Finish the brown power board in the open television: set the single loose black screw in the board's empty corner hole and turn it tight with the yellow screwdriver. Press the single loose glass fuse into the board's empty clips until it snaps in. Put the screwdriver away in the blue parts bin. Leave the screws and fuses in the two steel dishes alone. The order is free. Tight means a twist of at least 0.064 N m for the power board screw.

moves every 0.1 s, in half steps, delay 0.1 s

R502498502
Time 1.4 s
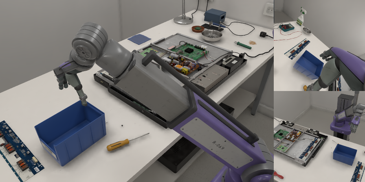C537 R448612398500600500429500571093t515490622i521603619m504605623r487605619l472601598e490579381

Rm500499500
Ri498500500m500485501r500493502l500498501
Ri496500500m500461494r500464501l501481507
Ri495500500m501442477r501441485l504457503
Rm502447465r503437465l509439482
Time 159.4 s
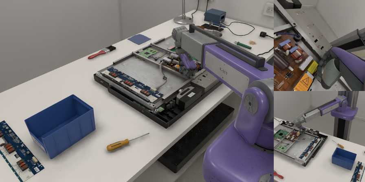C537 R560685529473596505573524437000t517538604i520553603m507534578r492530570l483531563e557625517

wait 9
R500498500
hold
hold
hold
hold
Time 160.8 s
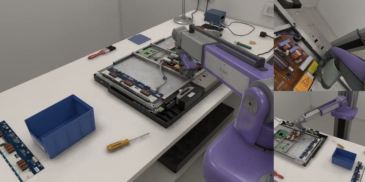C537 R560685529473596506573525436000t517538604i520553603m507534578r492530570l483531563e557625517

hold
hold
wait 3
R502500500
hold
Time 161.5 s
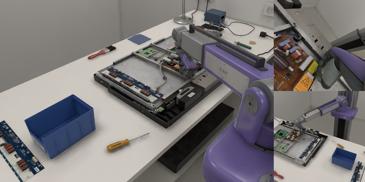C537 R560685529473596506573525437000t517538604i520553603m507534578r492530570l483531563e557625517

hold
hold
hold
hold
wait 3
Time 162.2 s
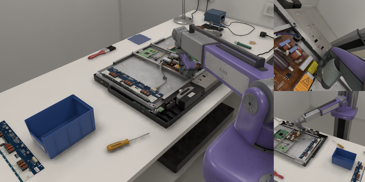C537 R560685529473596506573525437000t517538604i520553603m507534578r492530570l483531563e557625517

Rt500501499i500499499r500500499
Rt501500500i500501500r500499500
Rt500499500r499500500
Rr500500499
R500498498t500498500i500501501r500500499
R500498498t500498500i499502501
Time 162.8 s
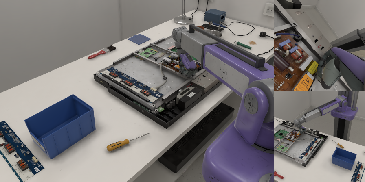C537 R560685529473596506573525436000t517537604i520554603m507534578r492529570l483531563e557625517

Rt500495500i499506501m500500502r500500501l500500501
Rt500494501i498508501m500501504r500501503l500500502
Rt500497500i499506501m500502507r499501503l499501504
Rm500502506r499501503l500501504
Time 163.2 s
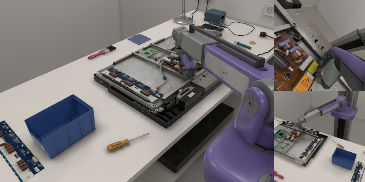C537 R560685529473596506573525436000t517532604i519560604m507534580r492530572l483531564e557625517

Rt501501500i500501500r499501503l500502504
Rt500501500m499501503r500501503l500501502
Rt500501500r500501503l500501502
Rl500500502
Rl500500503
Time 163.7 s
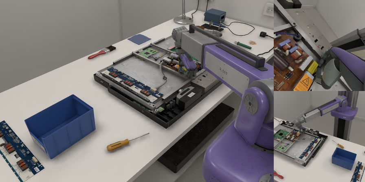C537 R560685529473596506573525436001t517533604i518562605m506536587r491532578l482532570e557625517

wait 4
R500496500
R500492500
R502486498
R502480498
